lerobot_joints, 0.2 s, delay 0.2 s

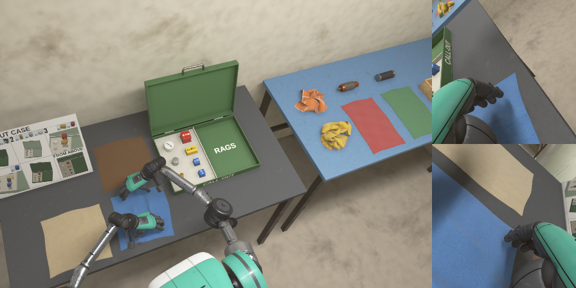R joints 77 18 -59 47 -88 73 120, 638 -70 32, 0 1 -100, 19 98 1, 96, tips 15 -12 123, 21 105 124, 4 106 125, -13 105 122, -27 102 104. L joints 77 29 -77 93 97 -64 -44, 452 -40 33, 0 -1 -100, 18 98 -1, 96, tips 15 13 123, 21 -106 124, 4 -106 125, -13 -107 121, -27 -101 104. Torso joints 237. Base. Camera -84 180 1637, 40 -37 -83, -53 -84 12
{"right_j1.pos": 77.4, "right_j2.pos": 17.6, "right_j3.pos": -59.5, "right_j4.pos": 47.1, "right_j5.pos": -88.1, "right_j6.pos": 72.9, "right_j7.pos": 120.1, "right_grip.pos": 100, "right_thumb_x.pos": 14.9, "right_thumb_y.pos": -12.2, "right_thumb_z.pos": 123.0, "right_index_x.pos": 21.2, "right_index_y.pos": 105.2, "right_index_z.pos": 124.0, "right_middle_x.pos": 3.9, "right_middle_y.pos": 106.2, "right_middle_z.pos": 125.4, "right_ring_x.pos": -12.6, "right_ring_y.pos": 105.4, "right_ring_z.pos": 121.6, "right_little_x.pos": -27.5, "right_little_y.pos": 101.7, "right_little_z.pos": 103.6, "left_j1.pos": 77.3, "left_j2.pos": 28.9, "left_j3.pos": -77.4, "left_j4.pos": 92.7, "left_j5.pos": 97.5, "left_j6.pos": -64.2, "left_j7.pos": -44.2, "left_grip.pos": 100, "left_thumb_x.pos": 14.8, "left_thumb_y.pos": 12.5, "left_thumb_z.pos": 122.9, "left_index_x.pos": 21.0, "left_index_y.pos": -106.2, "left_index_z.pos": 124.0, "left_middle_x.pos": 3.8, "left_middle_y.pos": -105.8, "left_middle_z.pos": 125.3, "left_ring_x.pos": -12.6, "left_ring_y.pos": -107.1, "left_ring_z.pos": 121.4, "left_little_x.pos": -27.3, "left_little_y.pos": -101.2, "left_little_z.pos": 103.9, "t1.pos": 237.5, "forward.pos": 0.0, "left.pos": 0.0, "turn_left.pos": 0.0}

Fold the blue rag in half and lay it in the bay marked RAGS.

{"right_j1.pos": 76.7, "right_j2.pos": 18.6, "right_j3.pos": -59.5, "right_j4.pos": 48.4, "right_j5.pos": -88.2, "right_j6.pos": 72.6, "right_j7.pos": 120.3, "right_grip.pos": 100, "right_thumb_x.pos": 14.9, "right_thumb_y.pos": -7.2, "right_thumb_z.pos": 124.0, "right_index_x.pos": 21.2, "right_index_y.pos": 101.3, "right_index_z.pos": 125.0, "right_middle_x.pos": 3.9, "right_middle_y.pos": 103.2, "right_middle_z.pos": 125.4, "right_ring_x.pos": -12.6, "right_ring_y.pos": 103.5, "right_ring_z.pos": 121.3, "right_little_x.pos": -28.2, "right_little_y.pos": 100.8, "right_little_z.pos": 104.1, "left_j1.pos": 76.7, "left_j2.pos": 29.7, "left_j3.pos": -77.4, "left_j4.pos": 92.9, "left_j5.pos": 97.5, "left_j6.pos": -64.1, "left_j7.pos": -44.9, "left_grip.pos": 100, "left_thumb_x.pos": 14.8, "left_thumb_y.pos": 7.5, "left_thumb_z.pos": 124.9, "left_index_x.pos": 21.0, "left_index_y.pos": -101.2, "left_index_z.pos": 126.0, "left_middle_x.pos": 3.8, "left_middle_y.pos": -102.8, "left_middle_z.pos": 125.3, "left_ring_x.pos": -12.6, "left_ring_y.pos": -104.1, "left_ring_z.pos": 121.4, "left_little_x.pos": -28.3, "left_little_y.pos": -101.2, "left_little_z.pos": 103.9, "t1.pos": 237.5, "forward.pos": 0.0, "left.pos": -0.1, "turn_left.pos": 0.0}
